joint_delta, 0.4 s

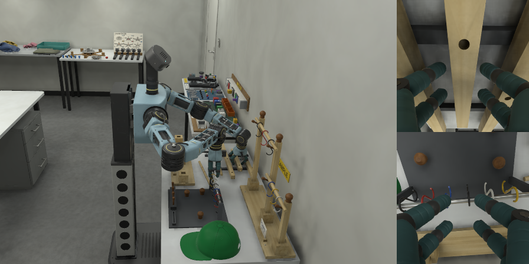R joints 60 79 -62 133 85 -92 -32, 354 -280 194, 0 0 -100, 10 100 0, 26, tips 19 -21 131, 19 21 131, -19 21 131, -19 -21 131. L joints 69 -2 -92 33 63 -84 40, 574 123 27, 0 35 -94, -100 1 0, 38, tips 19 27 131, 19 -27 131, -19 -28 131, -19 27 131. Torso joints 701. Base. Camera 94 -1685 1060, 11 90 -42, 99 -10 5

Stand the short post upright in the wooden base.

R500500500500500500500499t500500499i500500500m500500500r500499500 L497502499504498504502501t500501500i500499500m500500500r500500500 B500500500
